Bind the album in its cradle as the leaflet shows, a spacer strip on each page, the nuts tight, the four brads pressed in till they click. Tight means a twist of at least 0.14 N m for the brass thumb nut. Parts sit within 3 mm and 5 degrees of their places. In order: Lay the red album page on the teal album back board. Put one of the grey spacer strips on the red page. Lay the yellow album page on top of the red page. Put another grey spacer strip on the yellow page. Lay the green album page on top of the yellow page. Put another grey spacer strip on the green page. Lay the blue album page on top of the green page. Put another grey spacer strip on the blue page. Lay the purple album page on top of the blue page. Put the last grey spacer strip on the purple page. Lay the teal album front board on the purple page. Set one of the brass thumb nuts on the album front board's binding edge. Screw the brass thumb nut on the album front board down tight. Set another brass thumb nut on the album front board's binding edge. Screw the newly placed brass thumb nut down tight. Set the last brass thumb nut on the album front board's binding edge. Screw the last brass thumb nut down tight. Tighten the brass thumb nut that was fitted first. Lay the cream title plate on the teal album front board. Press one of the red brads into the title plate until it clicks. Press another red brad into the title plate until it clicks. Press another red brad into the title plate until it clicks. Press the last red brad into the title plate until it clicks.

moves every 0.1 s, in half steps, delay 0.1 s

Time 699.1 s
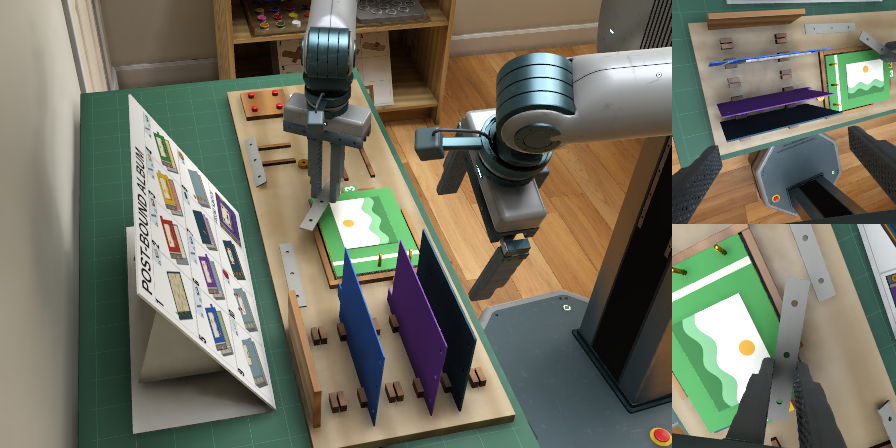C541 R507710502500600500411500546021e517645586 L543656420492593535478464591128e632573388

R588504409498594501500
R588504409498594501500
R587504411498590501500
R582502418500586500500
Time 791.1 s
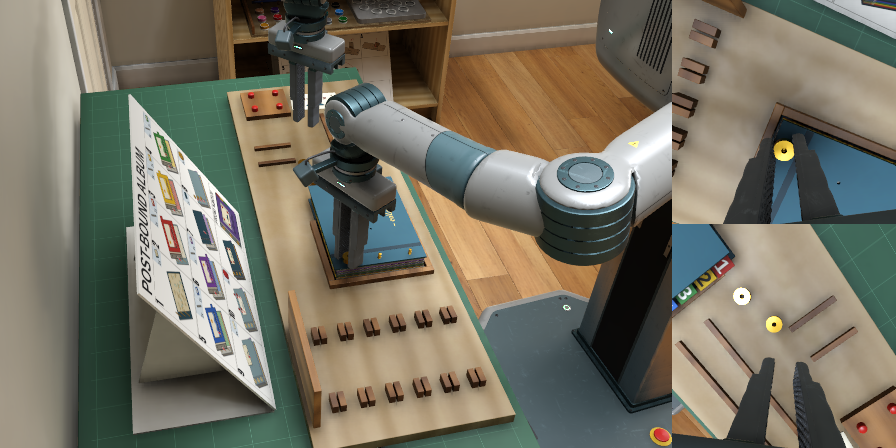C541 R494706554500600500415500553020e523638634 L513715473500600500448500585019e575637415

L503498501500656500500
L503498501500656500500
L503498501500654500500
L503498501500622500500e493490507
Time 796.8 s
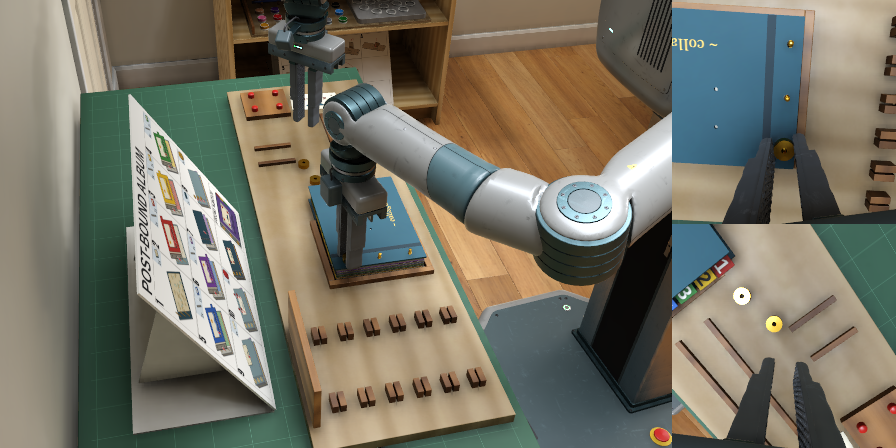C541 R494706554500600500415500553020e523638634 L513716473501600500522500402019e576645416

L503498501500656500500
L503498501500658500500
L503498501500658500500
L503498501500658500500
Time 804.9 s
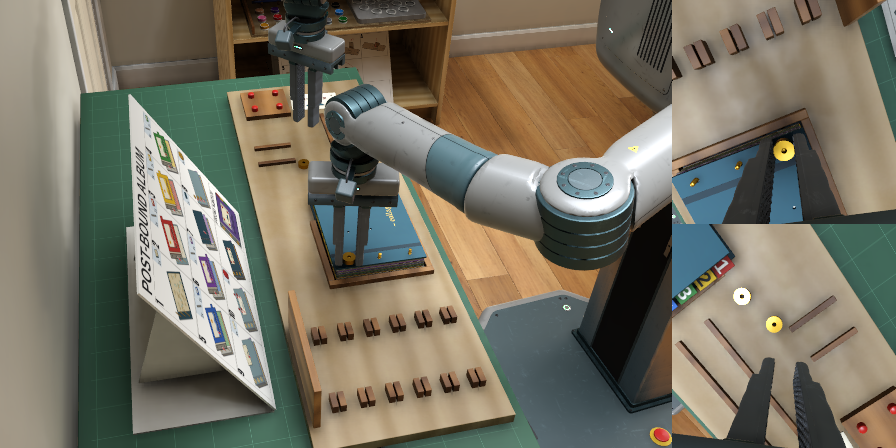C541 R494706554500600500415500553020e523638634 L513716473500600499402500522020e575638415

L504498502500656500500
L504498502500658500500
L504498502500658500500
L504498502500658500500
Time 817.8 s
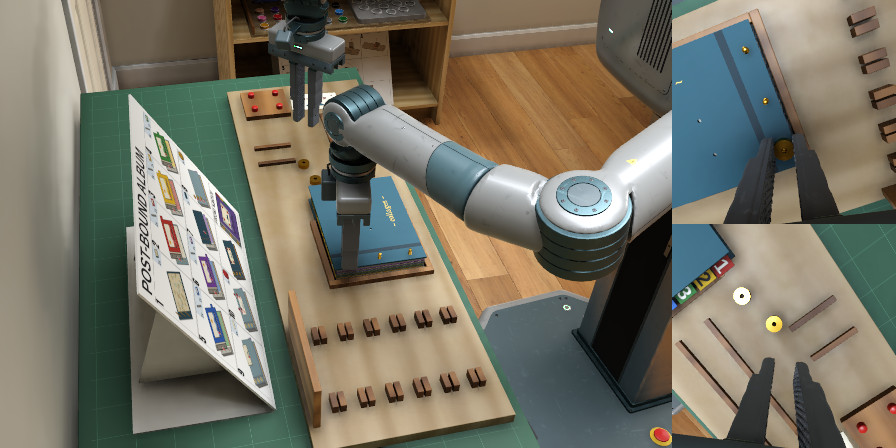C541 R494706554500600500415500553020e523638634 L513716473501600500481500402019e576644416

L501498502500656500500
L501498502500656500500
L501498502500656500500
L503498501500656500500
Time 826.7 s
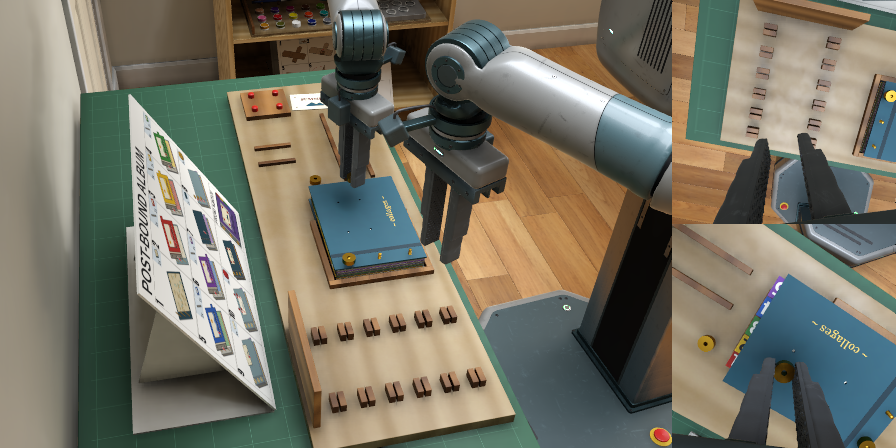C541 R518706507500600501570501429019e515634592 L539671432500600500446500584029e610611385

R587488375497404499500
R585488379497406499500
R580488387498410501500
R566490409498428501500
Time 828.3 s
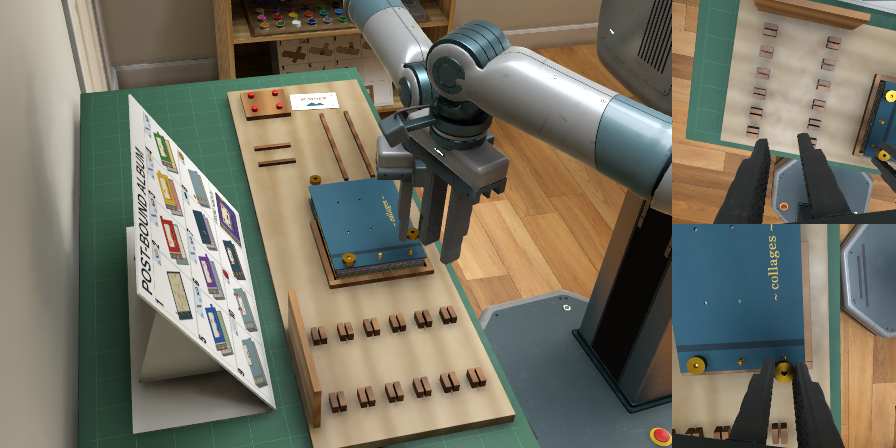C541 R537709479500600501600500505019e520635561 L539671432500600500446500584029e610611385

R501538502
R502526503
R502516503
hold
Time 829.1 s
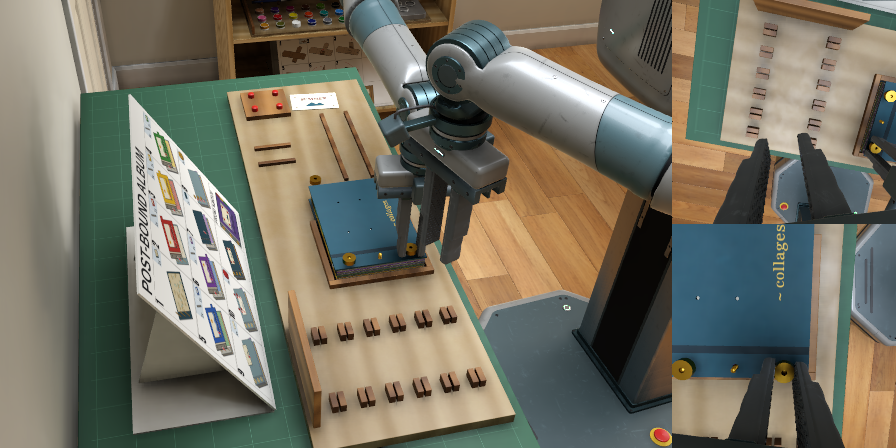C541 R538715479500600500600500504019e520638561 L539671432500600500446500584029e610611385

R501500502500634500500
R501500502499648498500
R501500502499654498500
R503500501497656499500
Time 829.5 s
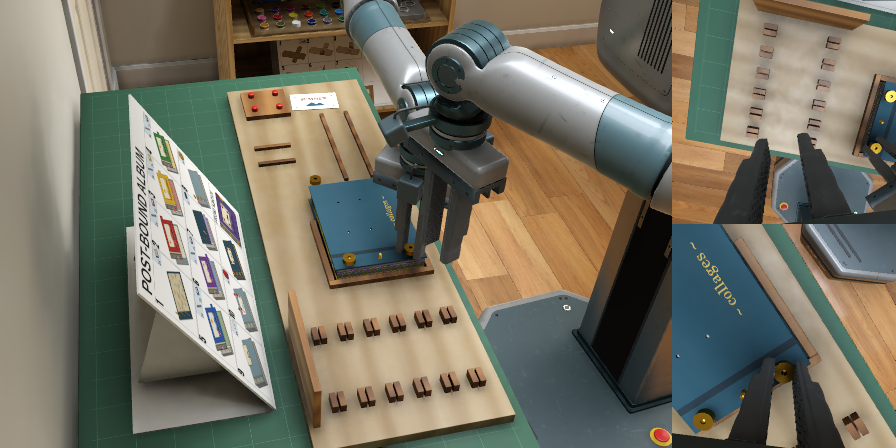C541 R537715479500600500576500435019e521641562 L539671432500600500446500584029e610611385

R503500501500656500500
R503500501500656500500
R504500502500656500500
R503500501498656501500e508536502
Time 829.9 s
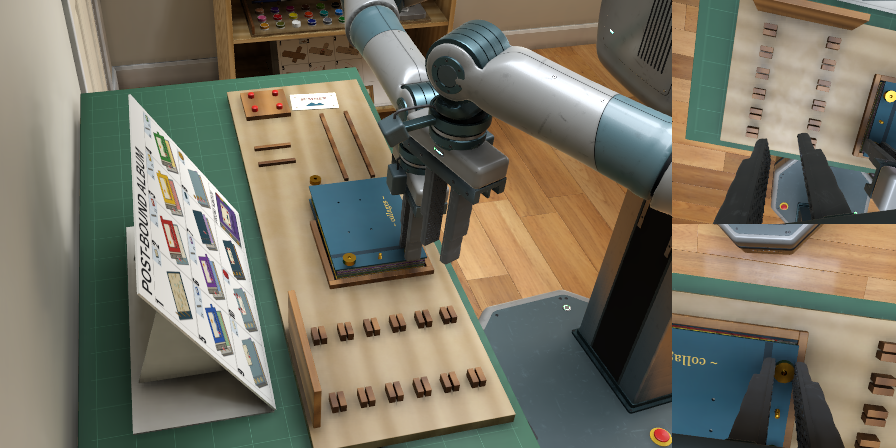C541 R537715479500600501500501400019e522645562 L539671432500600500446500584029e610611385

R503500501498658501500
R503500501497658499500
R503500501497658499500
R502500499497656499500
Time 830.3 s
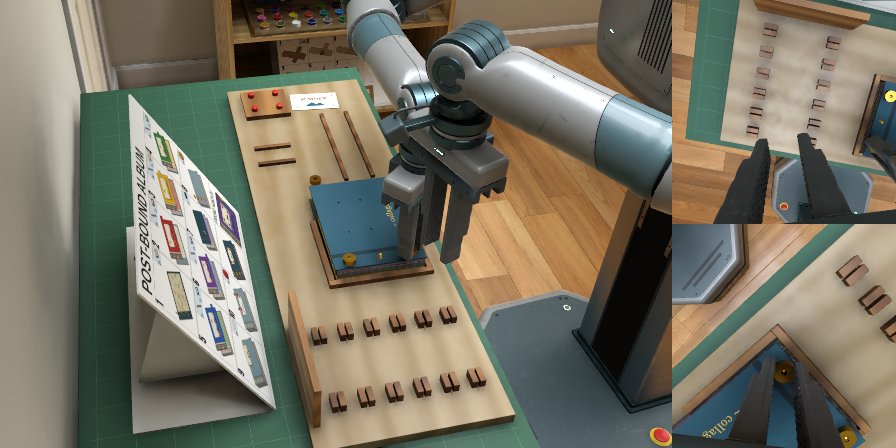C541 R537715479500600501424500435019e523650562 L539671432500600500446500584029e610611385

R502498499498656501500
R502500499498656501500
R502500499498656501500e517544496
R502498499498658501500
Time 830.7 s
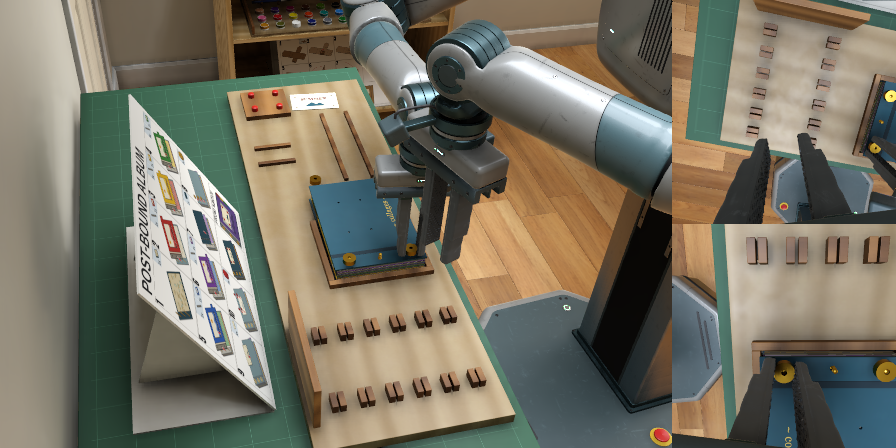C541 R538715479500600501401500514019e525655562 L540671432500600500446500584029e610611385

R501498497498658501500
R501498497498660501500
R499498498498662501500
R500498500498664501500e526552492
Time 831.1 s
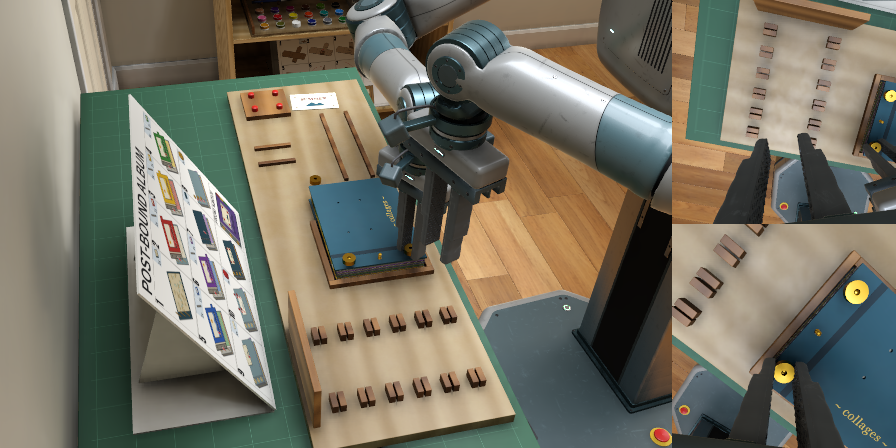C541 R538715479500600501447500585019e528662561 L540671432500600500446500584029e610611385

R500498500498664501500
R500498500498664501500
R500498500498664501500
R500498500498666501500
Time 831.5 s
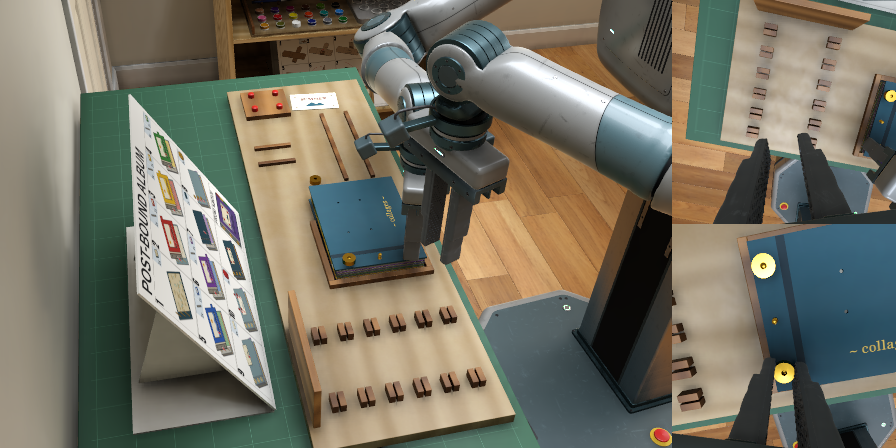C541 R538715479500600500533500595019e532671560 L540671432500600500446500584029e610611385

R498498501500654500500e541554482
R499498503500610500500
R499498503500562500510
R499498503500526500508
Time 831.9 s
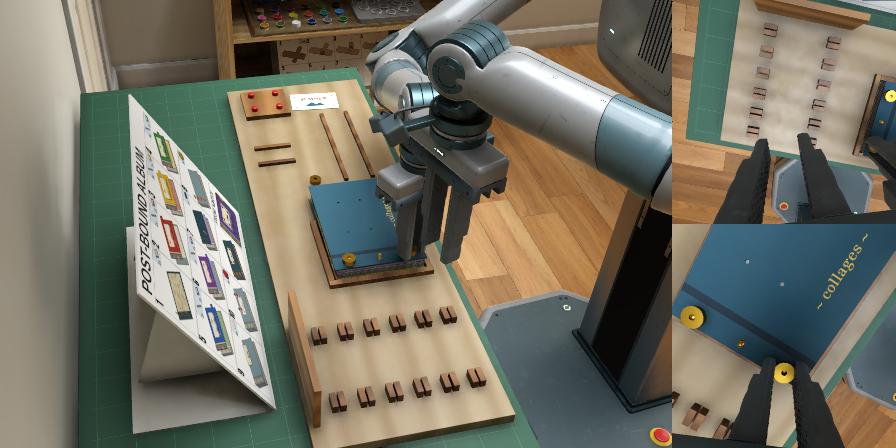C541 R537715479500600500585500553029e537678558 L540671432500600500446500584029e610610385

hold
hold
R504498502500488500500e489486502
R503498501500444500500e451432517
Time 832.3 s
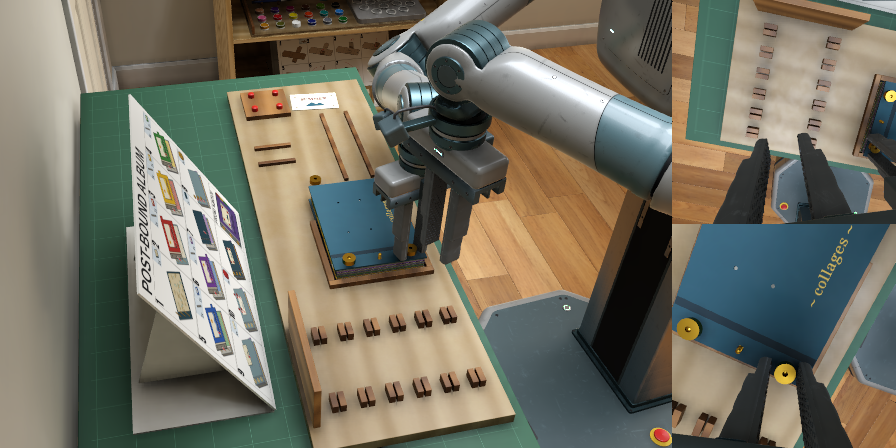C541 R538716478500600500586500551027e537678558 L539671432500600500446500584029e610610385

R503498501500396500500e419370526 Le498496501
R499498503500364500500e408322524
R500498507500350500500e426332519
R498498508499346498500
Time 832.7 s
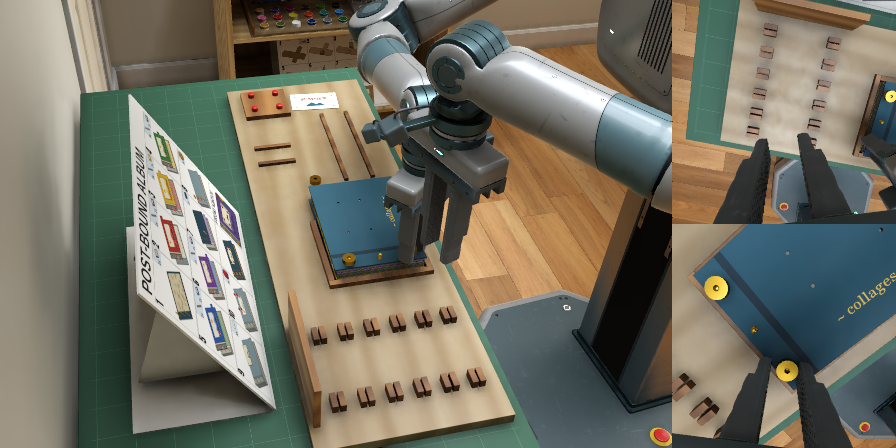C541 R538716478499600500540500592027e525656561 L539671432500600500446500584029e610610385

R500498507501344497500
R499498506501344497500
R499496503499344498500
R501498504499344498500
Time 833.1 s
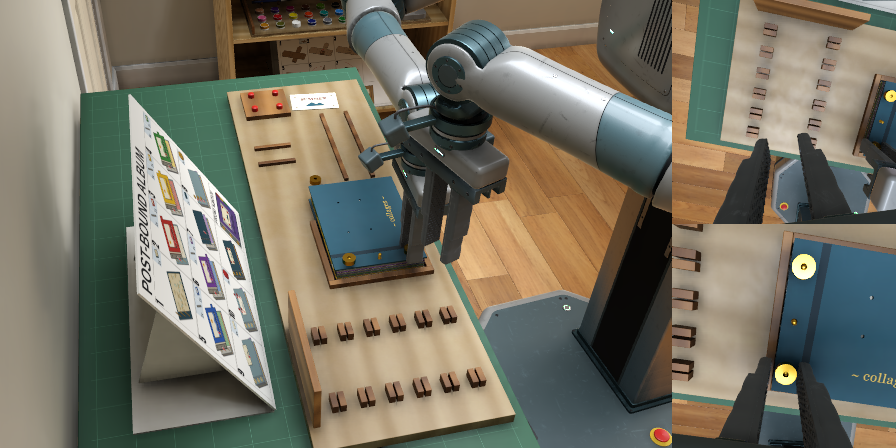C541 R538716478500600500457500590027e522646562 L539671432500600500446500584029e610610385

R501496502499344498500
R502498503500344500500
R501498502498344501500
R502498503500344500500
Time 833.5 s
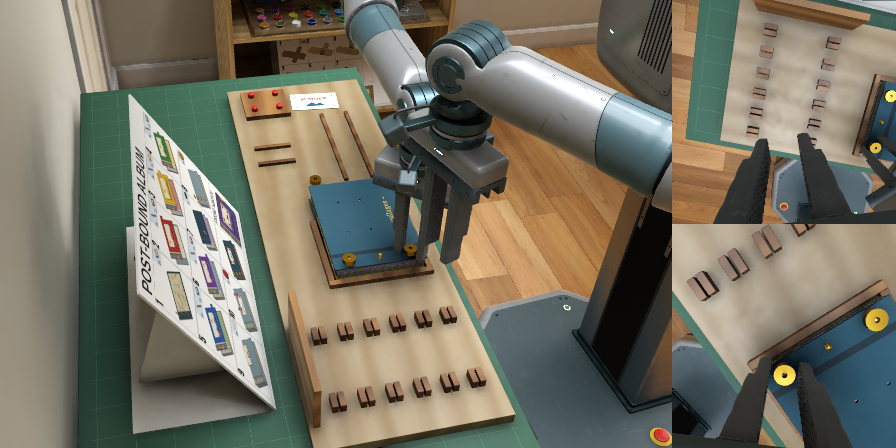C541 R537716478500600500404500527027e521642562 L539671432500600500446500584029e610610385

R502498503500344500500
R501496502500344500500
R499498503500344500500
R501498502500344500500
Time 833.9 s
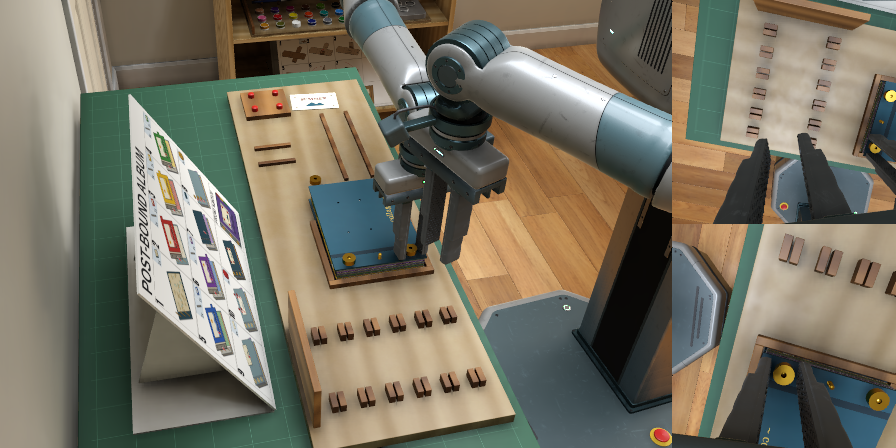C541 R538716478500600500417500445027e520638561 L539671432500600500446500584029e610610385

R502498503500344500500
R502498503500344500500
R501498502500344500500
R501498502500344500500
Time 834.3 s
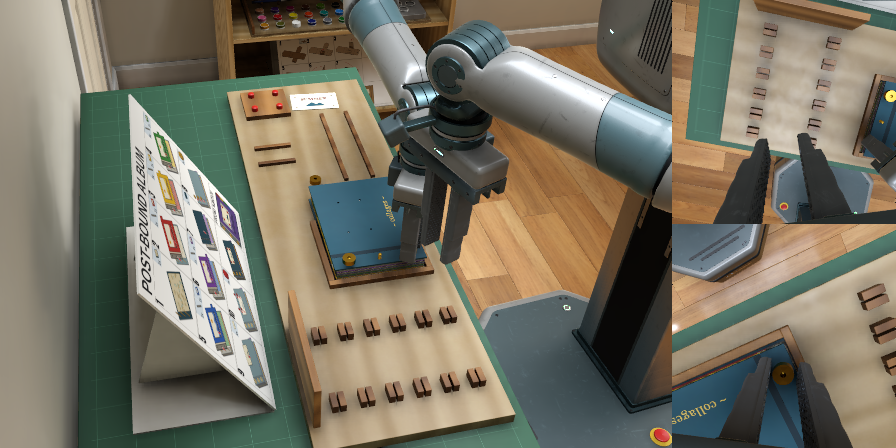C541 R538716478500600500487500401027e520635561 L539671432500600500446500584029e610610385

R502498503500344500500
R502498503500344500500
R501498502500342500500
R499498503500342500500
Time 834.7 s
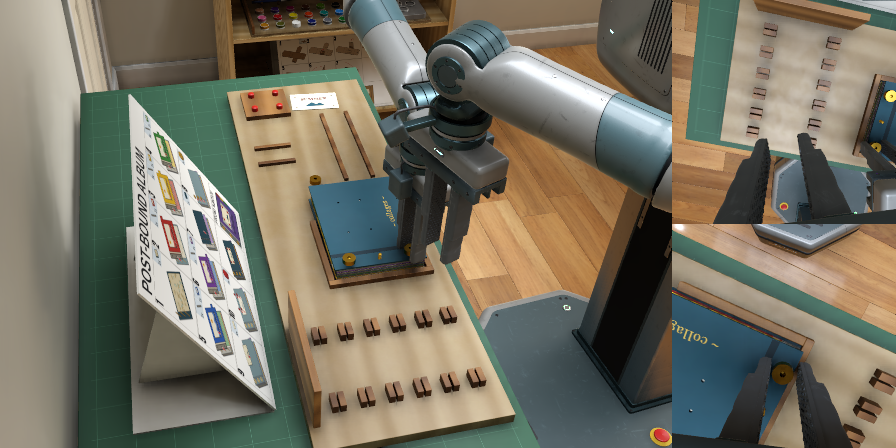C541 R538716478500600500566500425027e520633561 L539671432500600500446500584029e610610385

R499498503500344500500
R502498503500350500500
R502498503500386500500
hold
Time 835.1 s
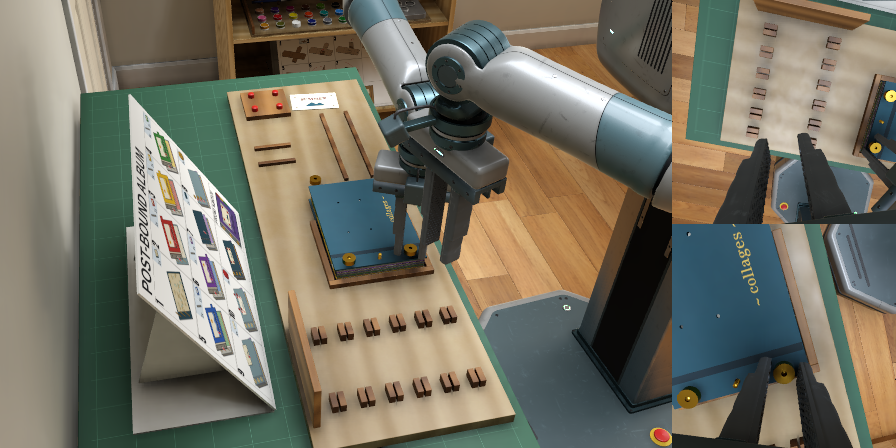C541 R538716479500600500600500496027e520631560 L539671432500600500446500584029e610610385

hold
R501498502
hold
hold
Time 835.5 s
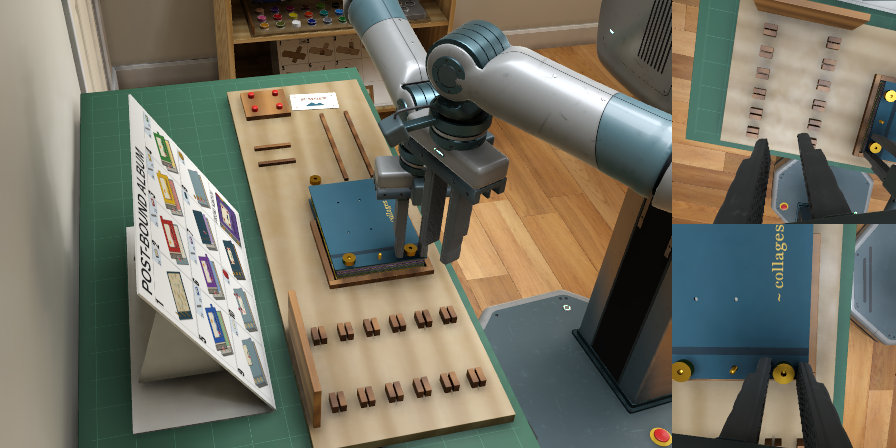C541 R538716479500600500600500509027e520631560 L539671432500600500446500584029e610610385

R501498502500500500473
hold
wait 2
R501498502500504500500
R501498502500542500500
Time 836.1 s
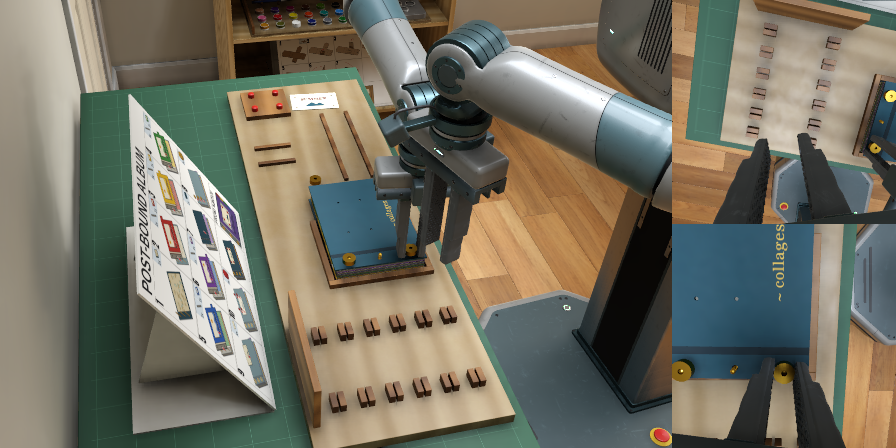C541 R538716478500600500600500509020e520631560 L539671432500600500446500584029e610610385

R502498503500590500500
R502498503500628500500
R502498503500646500500
R502498503500652500500
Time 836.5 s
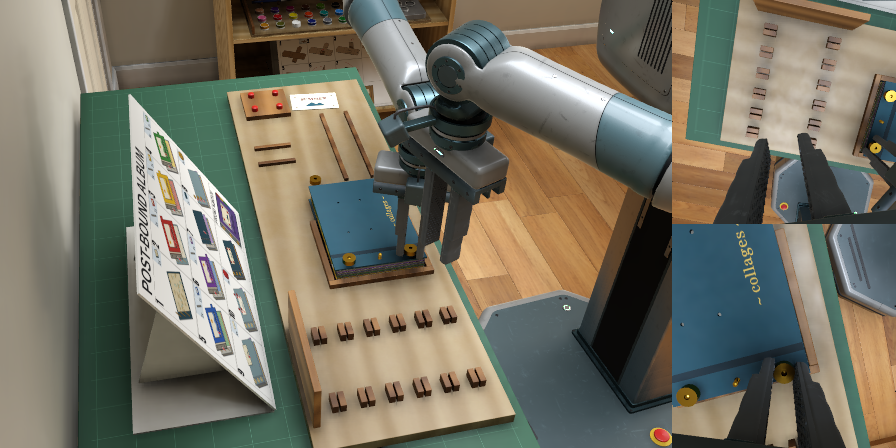C541 R537716478500600500593500463020e520632560 L539671432500600500446500584029e610610385

R502498503500654500500
R502498503500656500500
R501498502500656500500
R503498501500656500500
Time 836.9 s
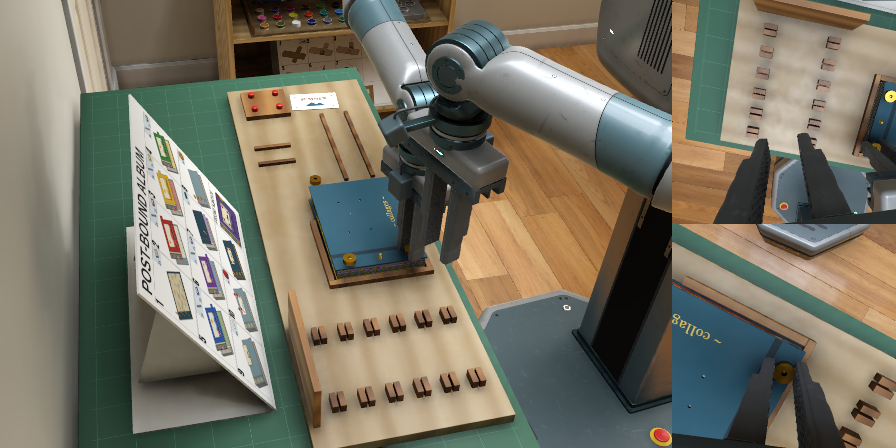C541 R537716479500600500534500406020e520635561 L539671432500600500446500584029e610610385

R503498501500656500500
R503498501500656500500
R503498501500658500500
R503498501498658501500
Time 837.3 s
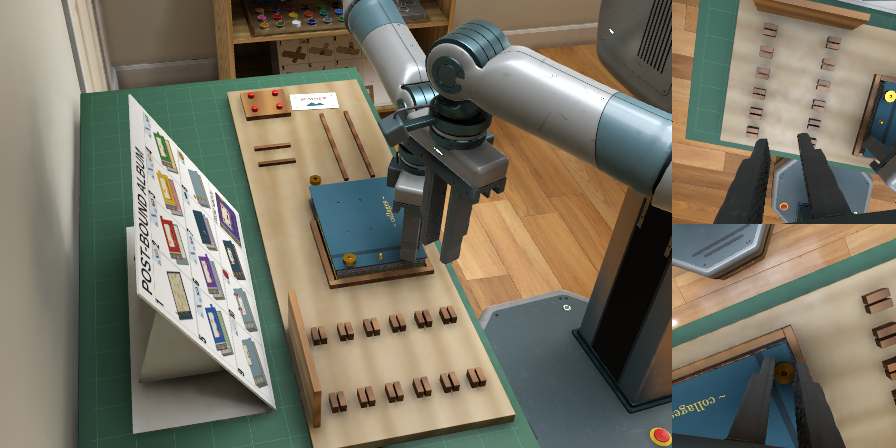C541 R538716479500600501451501413020e520637561 L539671432500600500446500584029e610610385

R500498500498658501500e501512502
R501498502498656501500
R501498502498656501500
R501498502498656501500
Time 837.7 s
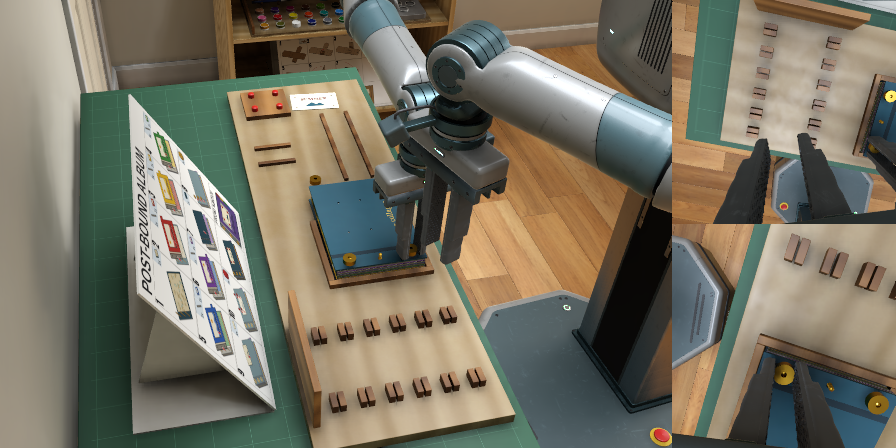C541 R538716479500600500402500480019e521640561 L540671432500600500446500584029e610610385

R501498502500656500500
R501498502500656500500
R501498502500656500500
R501498502500656500500
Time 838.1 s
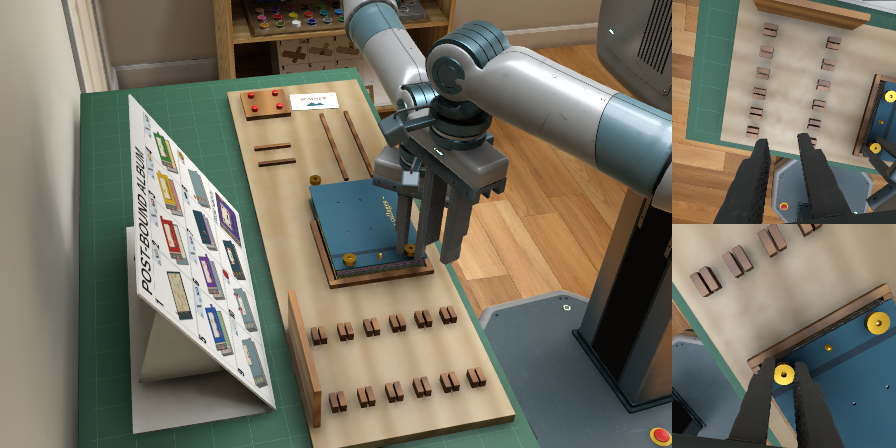C541 R538716479500600500421500561019e521643562 L539671432500600500446500584029e610610385

R501498502500656500500
R501498502500658500500
R501498502500658500500
R501498502500656500500
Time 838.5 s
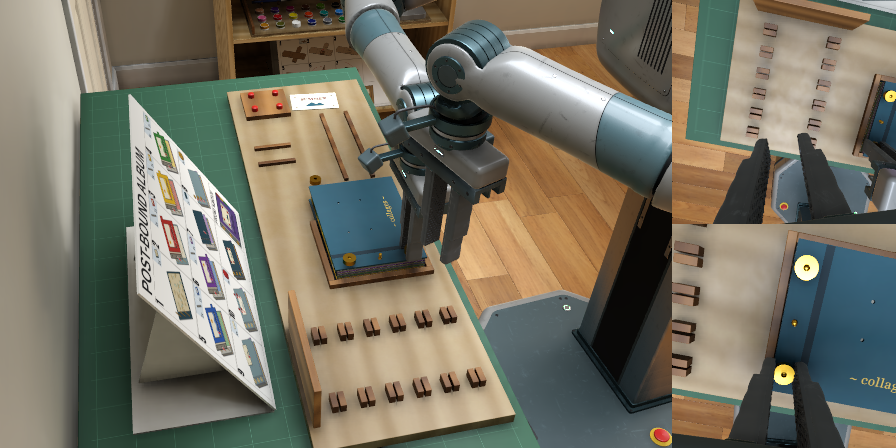C541 R538716479500600500494500600019e522648562 L539671432500600500446500584029e610610385

R501498502500656500500
R501498502500656500500
R501498502500626500500
R503498501500580500510
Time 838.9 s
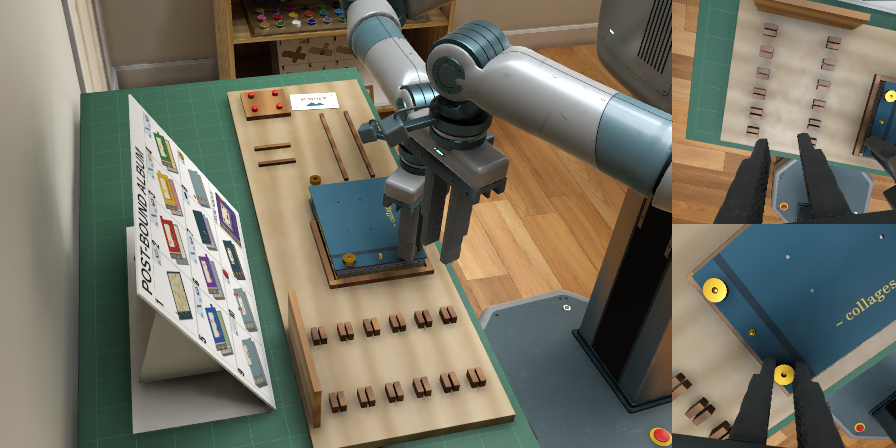C541 R537716479500600500571500570019e523653563 L539671432500600500446500584029e610610385

R503498501500538500508
hold
hold
hold
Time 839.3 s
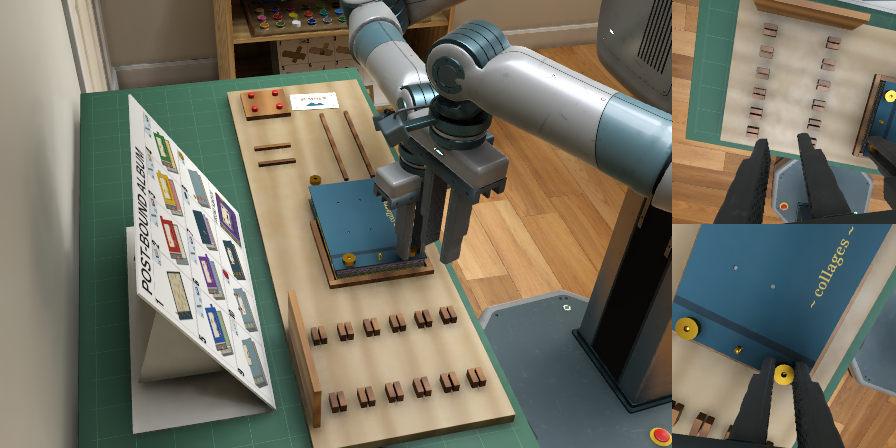C541 R538716479500600500586500550027e524654562 L539671432500600500446500584029e610610385

hold
hold
R501498504500470500500
R499498503500424500500
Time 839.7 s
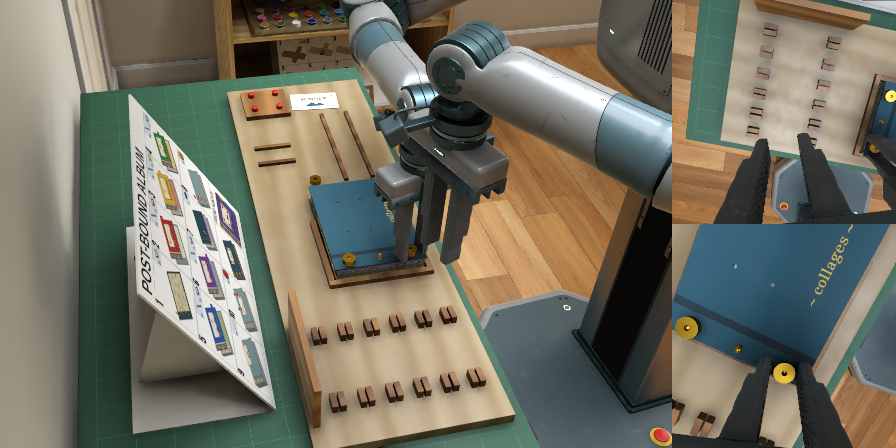C541 R538716478500600500585500553027e524654562 L539671432500600500446500584029e610610385

R501498502500382500500
R501496502500358500500
R501496502500350500500
R501498502498346501500
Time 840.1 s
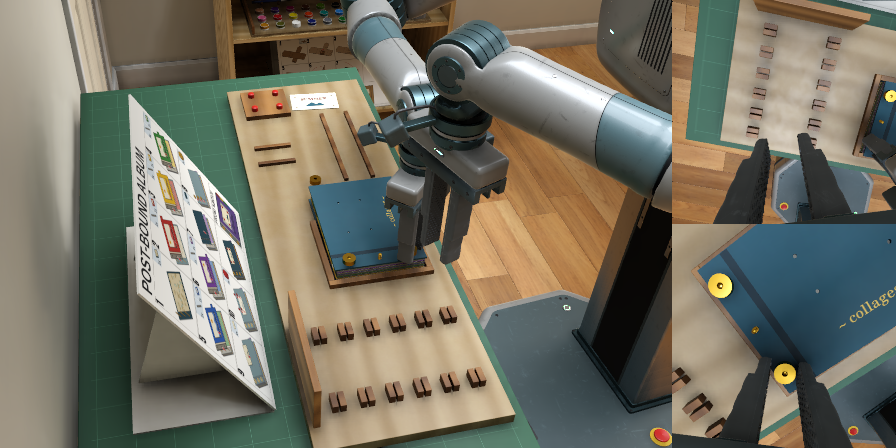C541 R538716478500600500532499595027e523649562 L539671432500600500446500584029e610610385

R499498503498344501500
R502498503500344500500
R502498503500344500500
R502496503500344500500
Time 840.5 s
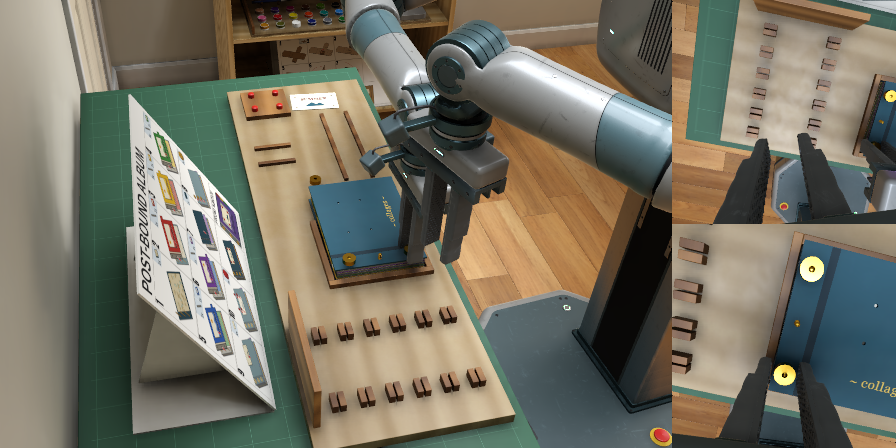C541 R538716478500600500450500586027e521645562 L539671432500600500446500584029e610610385

R502498503500344500500
R501496502499344498500
R501498502500344500500
R501498502499344498500
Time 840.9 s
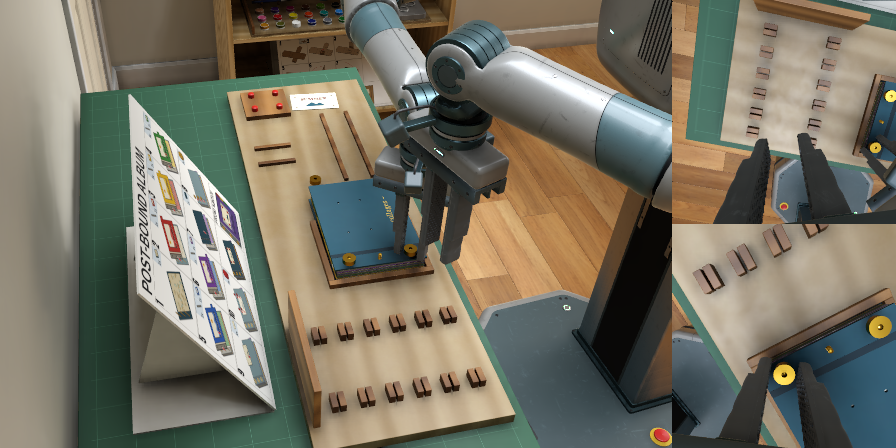C541 R538716478500600500402500519027e521641561 L539671432500600500446500584029e610610385

R501498502500344500500
R501498504500344500500
R502498503500344500500
R502498503500342500500
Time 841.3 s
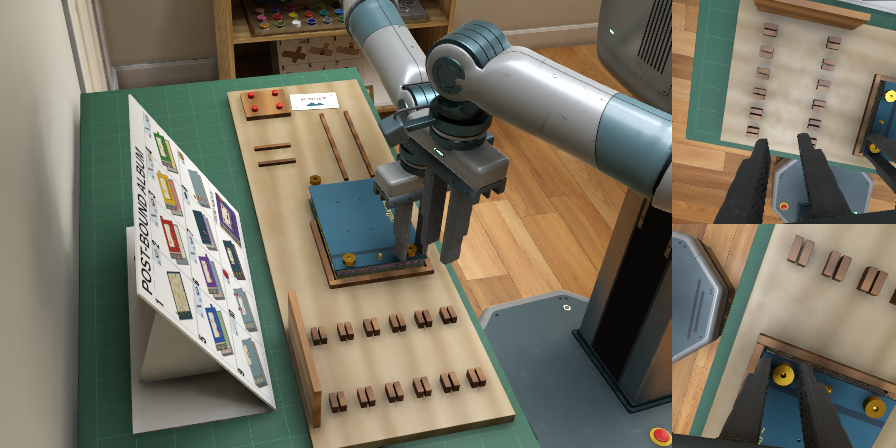C541 R538716478500600500421500438027e520638561 L539671432500600500446500584029e610610385

R501498502500342500500
R501498502500344500500
R501498502500344500500
R501498504500344500500
